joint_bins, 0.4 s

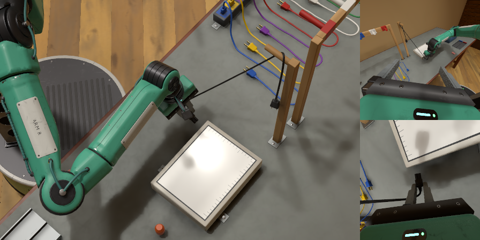R joints 23 66 -34 125 -124 84 -76, 482 -362 47, 27 0 -96, -82 -52 -23, 18. L joints 66 30 -35 113 -80 71 -27, 522 12 420, 5 -91 -41, -97 5 -24, 110. Torso joints 593. Camera 419 -1140 1525, 2 46 -89, 99 -15 -5

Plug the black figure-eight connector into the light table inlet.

147 111 100 127 95 168 111 0 128 128 128 128 128 128 128 255 128
